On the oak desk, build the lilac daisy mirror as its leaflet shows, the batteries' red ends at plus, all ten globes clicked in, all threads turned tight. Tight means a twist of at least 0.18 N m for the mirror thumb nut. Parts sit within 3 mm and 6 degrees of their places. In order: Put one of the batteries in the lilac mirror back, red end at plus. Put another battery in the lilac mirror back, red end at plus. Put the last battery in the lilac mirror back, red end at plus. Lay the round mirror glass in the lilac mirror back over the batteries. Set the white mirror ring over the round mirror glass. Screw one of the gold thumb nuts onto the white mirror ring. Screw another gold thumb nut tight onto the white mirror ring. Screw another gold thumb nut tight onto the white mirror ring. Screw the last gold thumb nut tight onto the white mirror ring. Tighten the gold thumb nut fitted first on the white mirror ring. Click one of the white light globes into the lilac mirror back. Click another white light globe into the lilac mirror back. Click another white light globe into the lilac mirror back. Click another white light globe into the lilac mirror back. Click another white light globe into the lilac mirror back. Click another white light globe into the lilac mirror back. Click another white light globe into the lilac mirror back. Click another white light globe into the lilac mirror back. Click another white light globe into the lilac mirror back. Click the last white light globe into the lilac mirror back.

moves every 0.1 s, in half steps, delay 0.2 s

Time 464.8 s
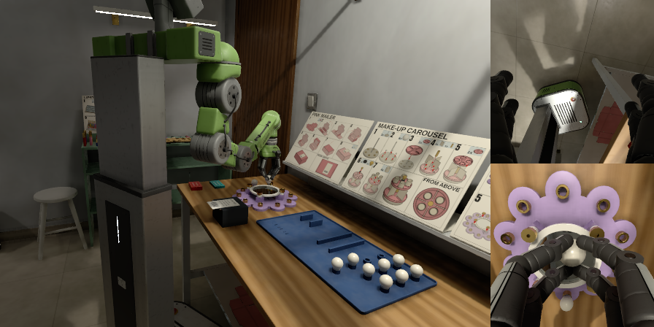C515 R529600589501600499408500461002t521494646i518512647m482506647r482494647e494565526 L356596652500600500582500557126t518574647i518426647m482426647r482574647e387558586

R426504581
R429510576
R436518568
R453524548501502502500
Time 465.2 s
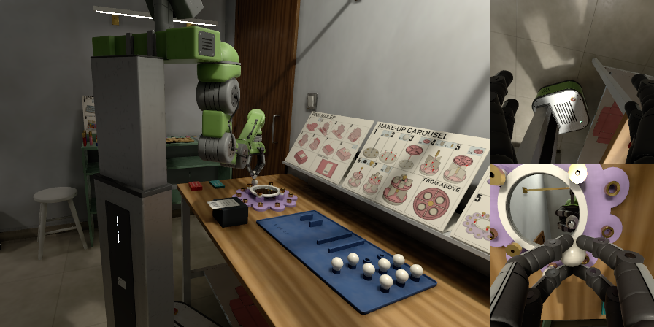C515 R513601606500600499408500461002t521494646i518512647m482506647r482494647e491566538 L356596652500600500582500557126t518574647i518426647m482426647r482574647e387558586

R475528526
R490520510503500500500
R497510502
Rt498511495i500480491m500483491r500518490
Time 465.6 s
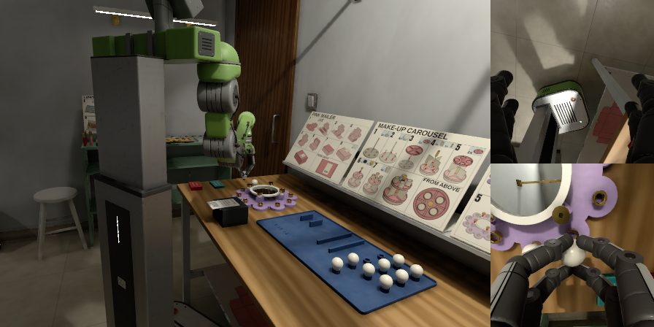C515 R502606617500600499407499462002t521494646i518512647m482506647r482494647e488568546 L356596653500600500582500557126t518574647i518426647m482426647r482574647e387558586

Rt498508496i500483493m500486493r500516492
hold
hold
hold
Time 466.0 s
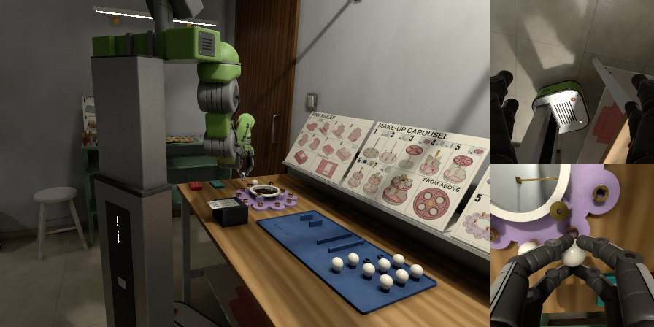C515 R502607618500600500408500462002t521494646i518512647m482506647r482494647e488569546 L356596652500600500582500557126t518574647i518426647m482426647r482574647e387557586

hold
R502498493
hold
hold
hold
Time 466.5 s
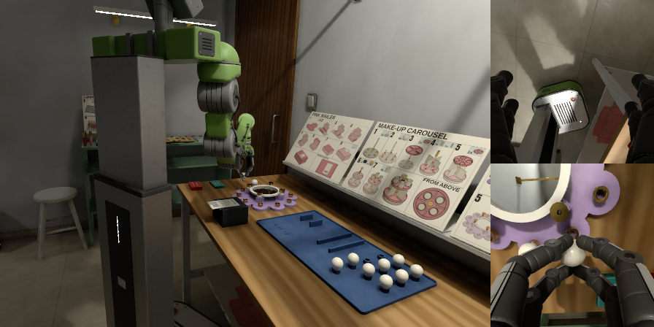C515 R502607618500600500408500462002t521494646i518512647m482506647r482494647e488569546 L356596652500600500582500557126t518574647i518426647m482426647r482574647e387557586

R500516500
R499532498
R499542498
R499542498
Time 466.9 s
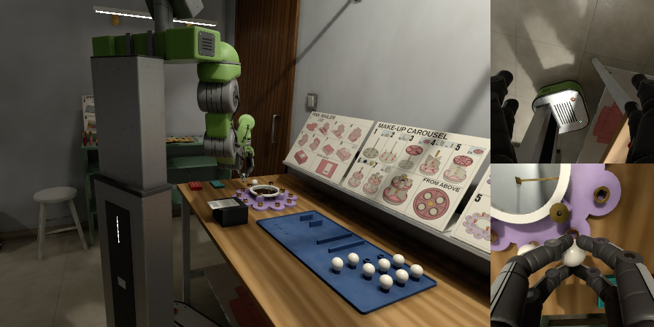C515 R502609618500600500408500462002t521494646i518512647m482506647r482494647e488570546 L356596652500600500582500557126t518574647i518426647m482426647r482574647e387557586

R500534497
R500522497t498510495i500481491m500484491r500517491
R500510497t498509496i500483492m500486493r500516492
Ri500482492m500484492
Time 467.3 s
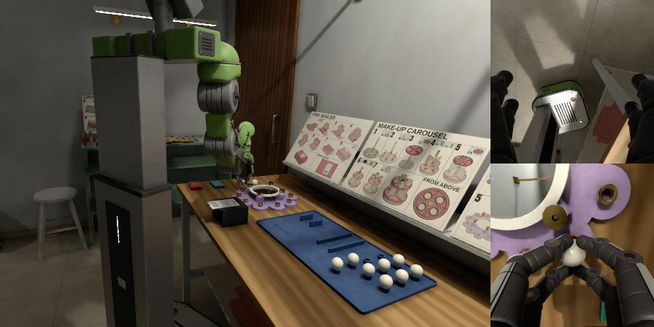C515 R502617618500600500408500462002t521494646i518512647m482506647r482494647e488574545 L356596652500600500582500557126t518574647i518426647m482426647r482574647e387557586

Rt498510495i500480491m500483491r500518491
Rt498508496i500483492m500485493r500515492
hold
Rt498510495i500481491m500484492r500517491
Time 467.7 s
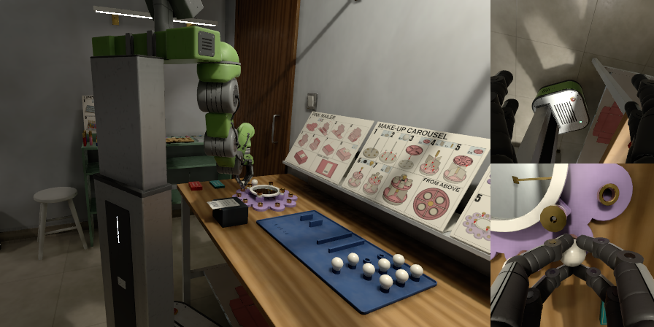C515 R502618618500600500408500462002t521494646i518512647m482506647r482494647e488574544 L356596652500600500582500557126t518574647i518426647m482426647r482574647e387558586

R502502499t498509496i500482492r500516492
R502510499i500483492m500486493
R502518499i500482492m500485492
R500522497t498510495i500480491m500483491r500518490
R500524497t498512494i500478490m500481490r500520489
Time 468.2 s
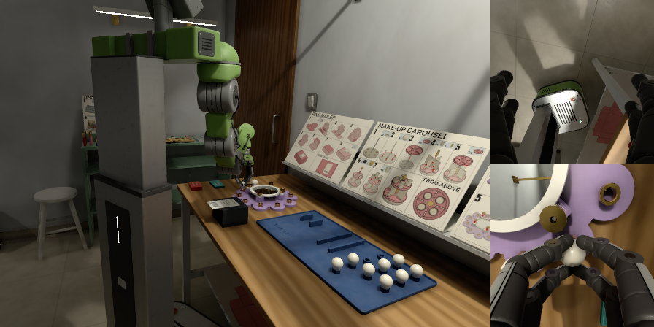C515 R502619618500600500408500462002t521494646i518512647m482506647r482494647e488575544 L356596652500600500582500557126t518574647i518426647m482426647r482574647e387557586

R500522497m500480490r500521489
R500518497
R500512497
R500504497
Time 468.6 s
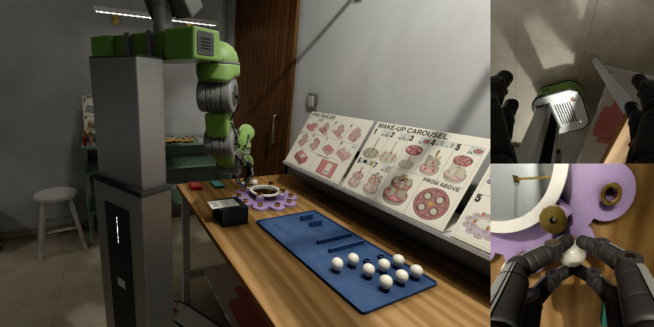C515 R502620618500600500408500462002t521495646i518512647m482506646r482495647e488575545 L356596652500600500582500557126t518574647i518426647m482426647r482574647e387558586

R500498497
R500494497
hold
hold
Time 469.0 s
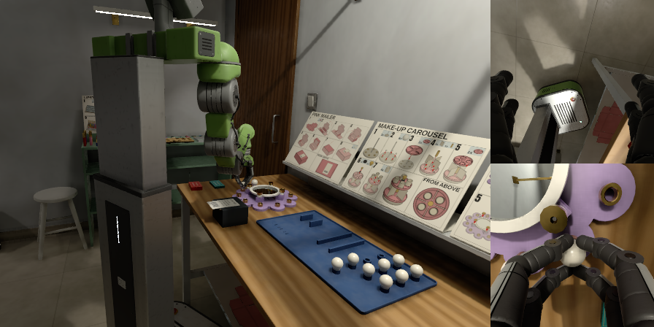C515 R502620618500600499408499462002t521495646i518512647m482506646r482495647e488575545 L356596653500600500582500557126t518574647i518426647m482426647r482574647e387558586

R500496497i500478489
R500494497t498505497i500485493m500489494r500512493
R500478497t498493499i500499497m500504498r500496497
R504458492t499485501i500509499m500515500r500485499
R522444473t498484501i500511500m500517501r500484500
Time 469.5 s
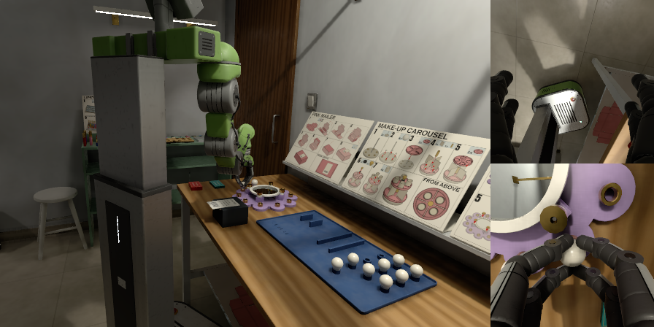C515 R502619618500600500408500462002t521494646i518512647m482506646r482494647e488575544 L356596652500600500582500557126t518574647i518426647m482426647r482574647e387557586

R543446447t498488501m500513501r500486501
R563464427t499496500r500494500
R574482416i500501500r500499500
R577496409497498500500t500501500
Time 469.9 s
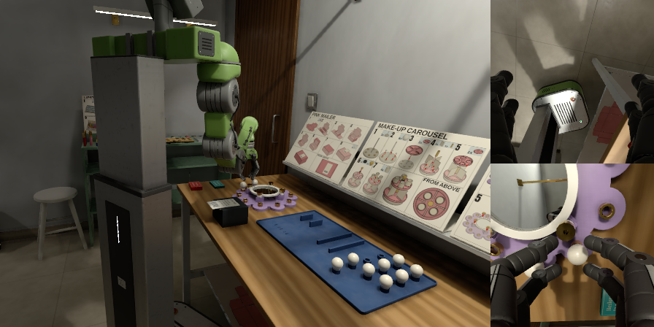C515 R508609611500600501407500462029t518477647i518522647m482521646r482478646e489572542 L356596652500600500582500557126t518574647i518426647m482426647r482574647e387557586

R578500408
R577502407
R576502408
R574502406
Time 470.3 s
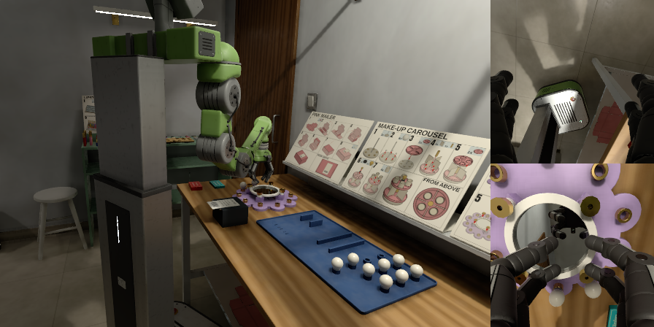C515 R524607594500600501408501461028t518478646i518522647m482522646r482478646e492572530 L356596652500600500582500557126t518574647i518426647m482426647r482574647e387557586

R575502403497498500500
R571502401
R570502400
R567502399
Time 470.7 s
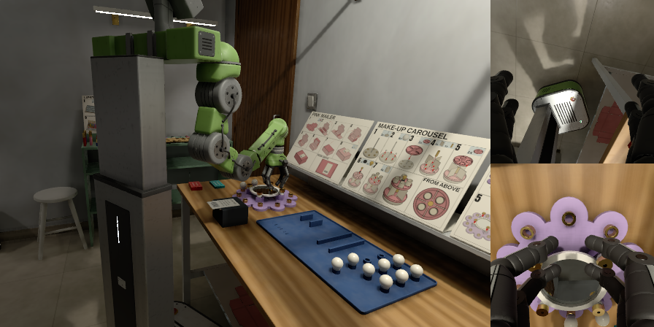C515 R539607575500600501408500461028t518478646i518522647m482522646r482478646e494572520 L356596652500600500582500557126t518574647i518426647m482426647r482574647e387557586

R566504398
R563502397500498500500
R562502396
R558502394497498500500
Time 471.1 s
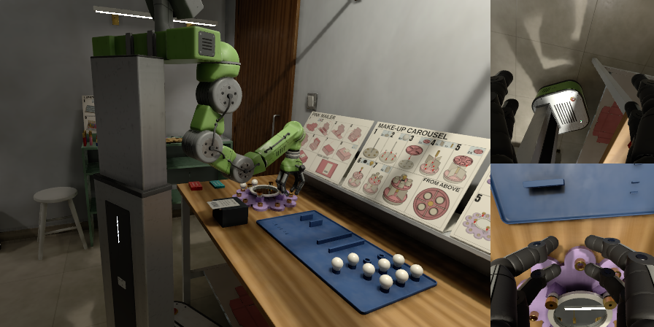C515 R553607555500600501408500460028t518478646i518522647m482522646r482478646e495571512 L356596652500600500582500557126t518574647i518426647m482426647r482574647e387557586

R555502393
R551502391
R547500389
R543500387499498498500
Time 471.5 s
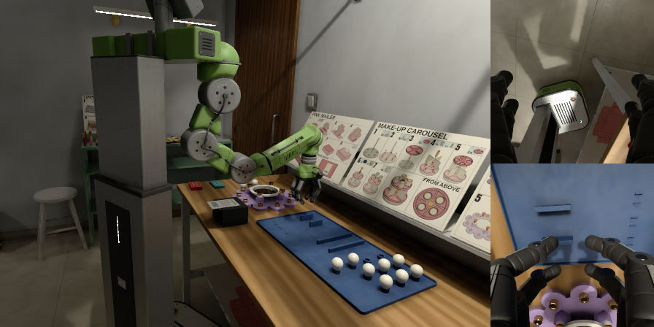C515 R565607534500600500409500459028t518478646i518522647m482522646r482478646e497570507 L356596652500600500582500557126t518574647i518426647m482426647r482574647e387557586

R540500387
R536502385
R532502383
R530500384
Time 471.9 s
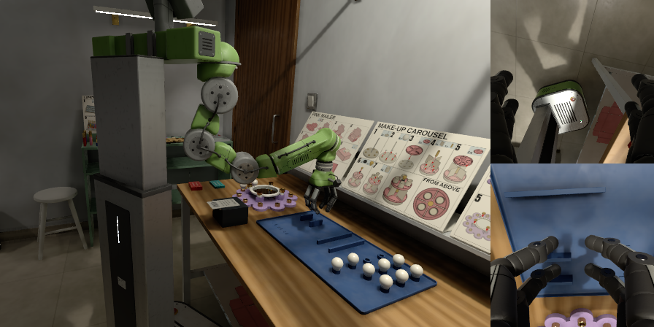C515 R574607511500600501409500459028t518478646i518522647m482522646r482478646e500568502 L356596652500600500582500557126t518574647i518426647m482426647r482574647e387557586

R528500384497498500500
R528500384
R526504382
R526508385
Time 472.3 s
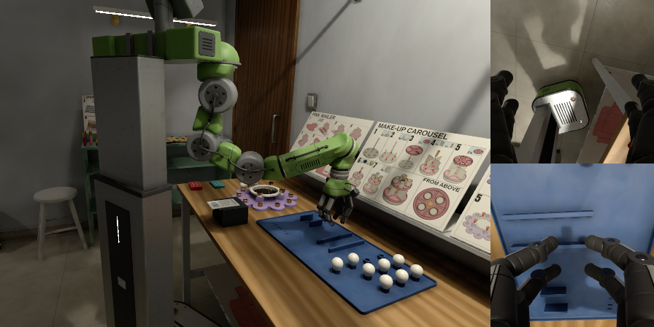C515 R580607488500600500409500458028t518478646i518522647m482522646r482478646e506566497 L356596652500600500582500557126t518574647i518426647m482426647r482574647e387557586

R527518390499498498500
R523538408
R515558431
R507560462
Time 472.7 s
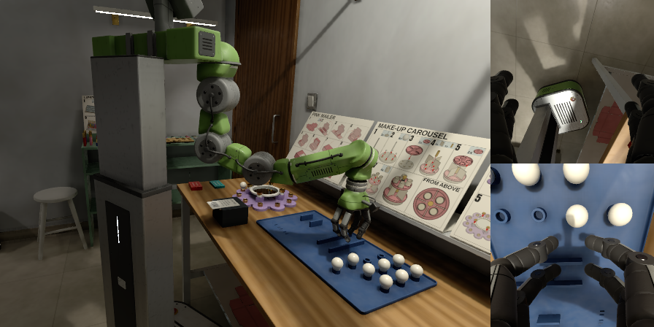C515 R586610465500600500410500457028t518478646i518522647m482522646r482478646e514564489 L356596652500600500582500557126t518574647i518426647m482426647r482574647e387557586

R502550486
R499530498
R498514501
hold
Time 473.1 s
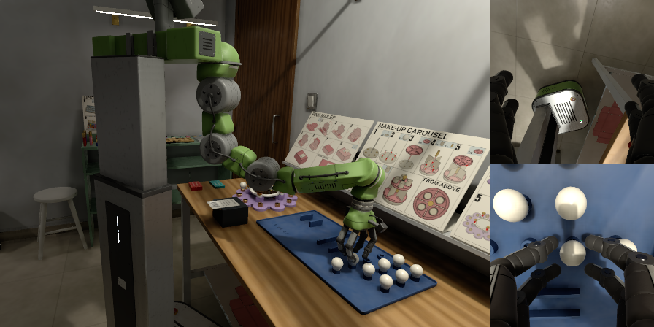C515 R588621458500600500410500457028t518478646i518522647m482522646r482478646e516567485 L357596652500600500582500557126t518574647i518426647m482426647r482574647e387557586

R497502500500500500500
hold
hold
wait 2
R498498501
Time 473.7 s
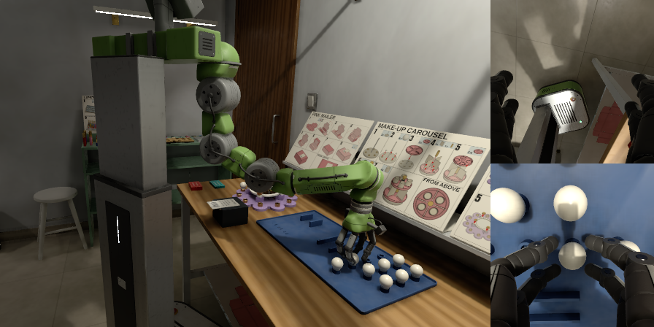C515 R587622458500600500410500457028t518478646i518522647m482522646r482478646e516568485 L356596652500600500582500557126t518574647i518426647m482426647r482574647e387558586

hold
hold
R497500500
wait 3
R496498498t500502500i500497500m500498500r500502500
Rt500505500i500495500m500496500r500504500
Rr500504500
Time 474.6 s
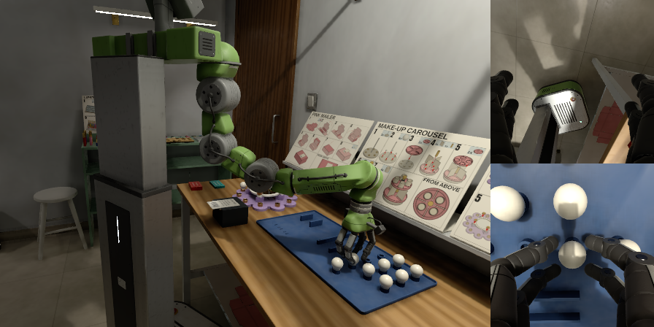C515 R587622459500600500410500457028t518478646i518522647m482522646r482478646e515569485 L356596652500600500582500557126t518574647i518426647m482426647r482574647e387558586

Rt500505500i500495500m500496500r500504500
Rt500505500i500495500m500496500r500504500
Rt500505500i500495500m500496500r500504500
Rt500505500i500495500m500496500r500504500
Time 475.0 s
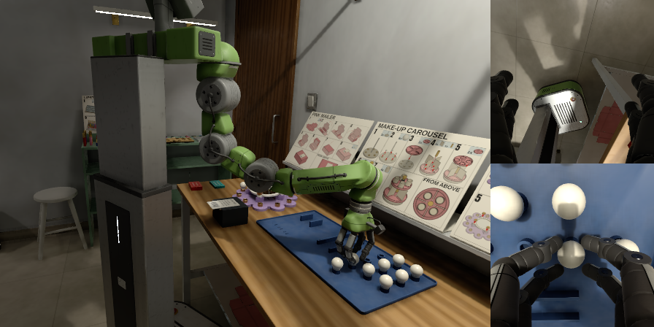C515 R587622459500600500410500457018t518483646i518517647m482518646r482482646e515569485 L356596652500600500582500557126t518574647i518426647m482426647r482574647e387558586

Rt500505500i500495500m500496500r500504500
Rt500505500i500495500m500496500r500504500
Rt500505500i500495500m500496500r500502500
Rt500505500i500494500m500501500r500499500
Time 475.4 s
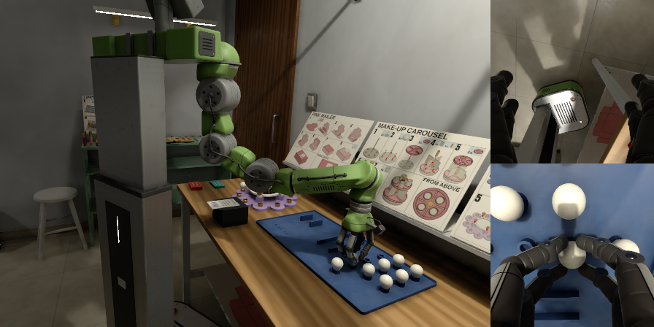C515 R587622459500600500410500457007t518489647i518512647m482514646r482486646e515569485 L356596652500600500582500557126t518574647i518426647m482426647r482574647e387558586

Rt500502499i500497499m500498499r500502499
Rt500506496i500491495m500491496r500510496
Rt500510495i500485492m500485494r500516494
R498498501
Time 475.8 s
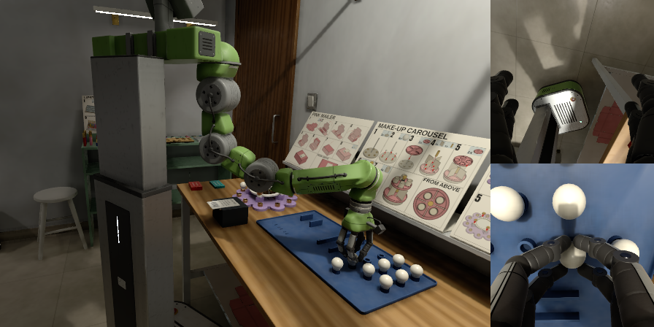C515 R587622459500600500410500457001t519492647i518509648m482513647r482486647e515569485 L356596652500600500582500557126t518574647i518426647m482426647r482574647e387558586

R500480500i500487494
R498458501
R496428511
R490412527t499507496i500486493m500486494r500516493
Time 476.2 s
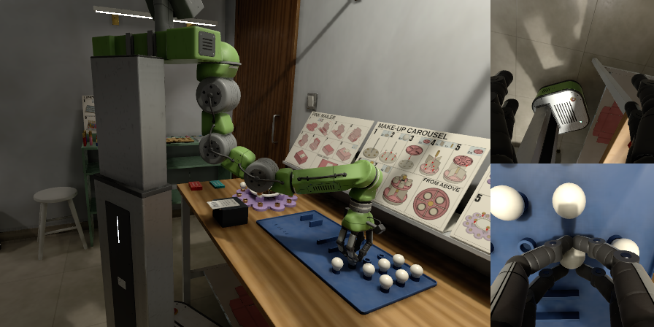C515 R587621459500600500410500457000t519495645i518507646m482511646r482487647e515568485 L357596652500600500582500557126t518574647i518426647m482426647r482574647e387558586

R485416556t499508496i500484492m500484493r500518492
R478436584501502502500t499510495i500482491m500482492r500520491
R474462602i500482490m500481491r500521490
R474480608
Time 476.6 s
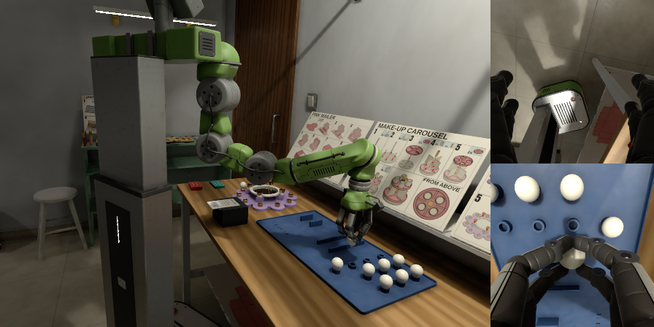C515 R585606465501600500410501457000t519495645i518507646m482511646r482487647e514562488 L356596652500600500582500557126t518574647i518426647m482426647r482574647e387558586

R473492610
R472498612
R470500613501502502500
R470500613
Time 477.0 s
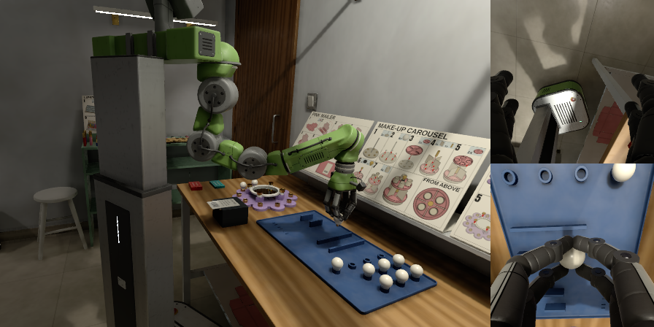C515 R580600486501600499409500458000t519495645i518507646m482511646r482487647e507562495 L356596652500600500582500557126t518574647i518426647m482426647r482574647e387558586

R472500612
R470500613
R470500613
R469500611
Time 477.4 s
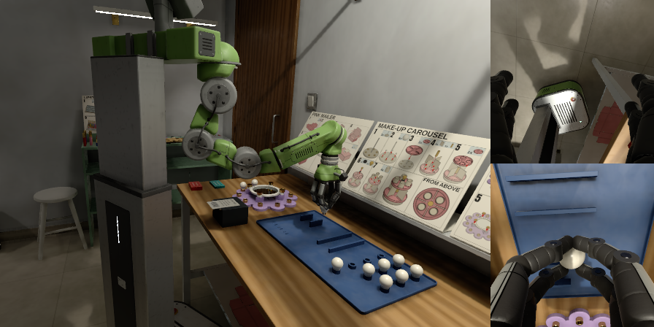C515 R574600509500600499409500459000t519495645i518507646m482511646r482487647e502563502 L356596652500600500582500557126t518574647i518426647m482426647r482574647e387558586

R469500611503502500500
R469500611
R470498610
R469500609
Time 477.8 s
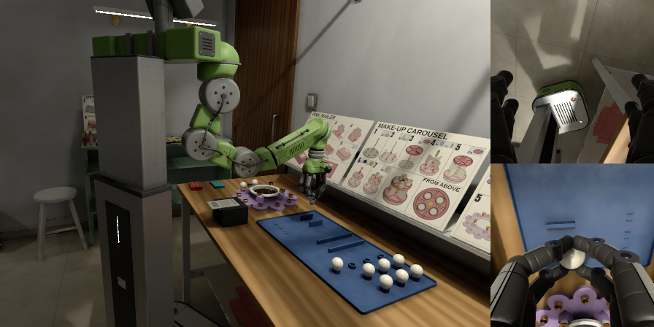C515 R568600533500600499409500459000t519495645i518507646m482511646r482487647e501564507 L356596652500600500582500557126t518574647i518426647m482426647r482574647e387558586

R468498610
R465498609503502500500
R465498609
R466498608
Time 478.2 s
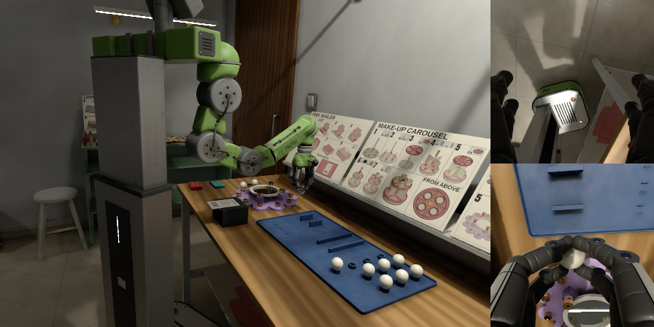C515 R562600555500600499409500460000t519495645i518507646m482511646r482487647e502565515 L356596652500600500582500557126t518574647i518426647m482426647r482574647e387558586

R466498608
R466498608
R464498608503502500500
R464498608
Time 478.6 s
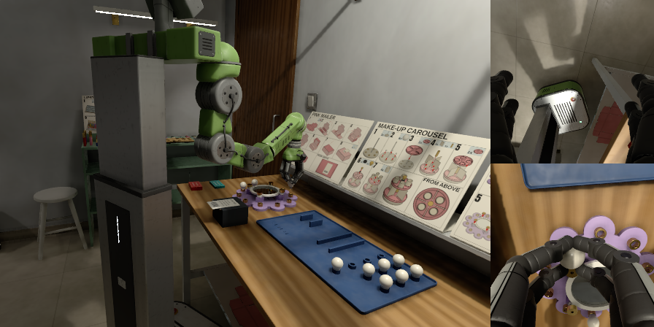C515 R554600578500600499408500460000t519495645i518507646m482511646r482487647e505565527 L356596652500600500582500557126t518574647i518426647m482426647r482574647e387558586

R464498608
R464498608
R464500605502502499500
R464502602
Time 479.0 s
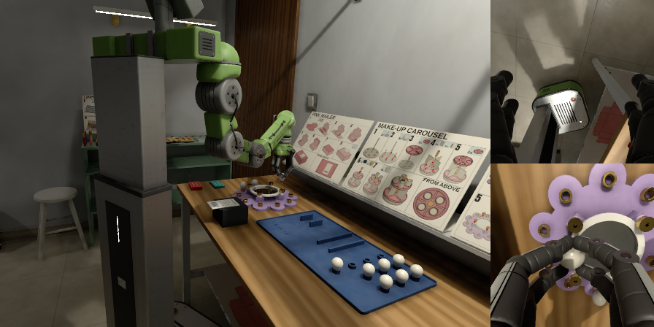C515 R547600601500600499408499461000t519495645i518507646m482511646r482487647e507564541 L356596652500600500582500557126t518574647i518426647m482426647r482574647e387558586

R468510597
R472516586
R480524560
R489526536
